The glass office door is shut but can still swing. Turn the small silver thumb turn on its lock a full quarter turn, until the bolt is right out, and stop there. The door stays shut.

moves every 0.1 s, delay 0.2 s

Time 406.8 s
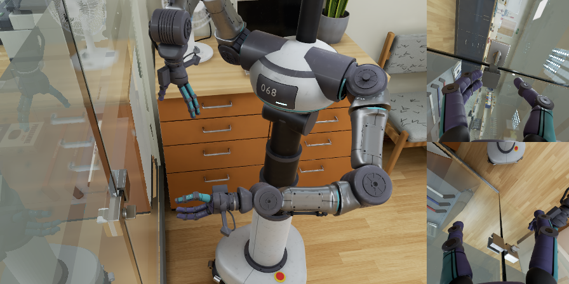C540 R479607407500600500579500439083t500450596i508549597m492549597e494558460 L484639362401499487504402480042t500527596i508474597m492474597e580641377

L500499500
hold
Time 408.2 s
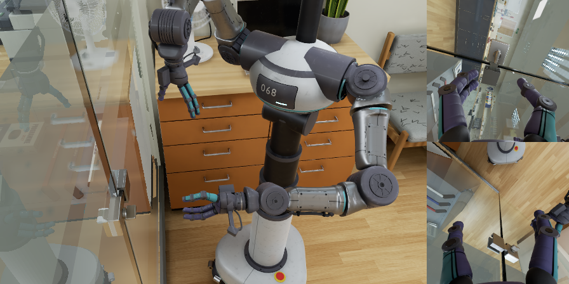C540 R479607407500600500579500439083t500450596i508549597m492549597e494558460 L486639362401499487504402480048t500530596i508471597m492471597e583642377

hold
hold
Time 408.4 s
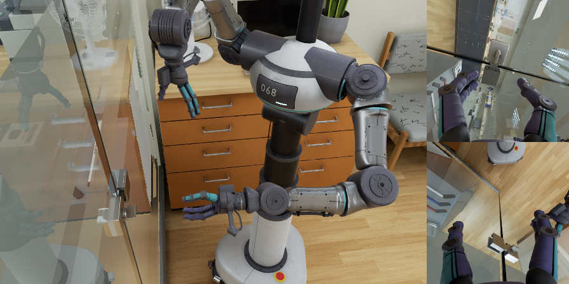C540 R479607407500600500579500439083t500450596i508549597m492549597e494558460 L486639362401499487504402480048t500530596i508471597m492471597e583642377

done
